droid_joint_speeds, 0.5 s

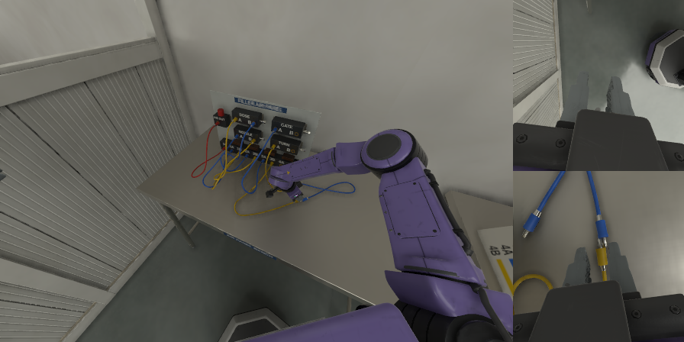R joints 109 22 34 89 66 79 -62, 548 -290 52, 11 -52 -85, -98 -21 0, 25. L joints 135 62 53 51 -22 -120 -17, 535 566 382, 19 -19 -96, -71 -71 0, 25. Torso joints 824. Base. Head -11 46. Camera 130 -15 692, 68 -13 -72, -19 -98 0

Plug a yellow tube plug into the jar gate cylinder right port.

[-0.01, -0.01, 0.00, -0.02, 0.00, 0.01, 0.01, 0.74, 0.00, 0.00, 0.00, 0.00, 0.00, 0.00, 0.00, 0.74, 0.000, 0.000, 0.000, 0.000, 0.00, 0.00]
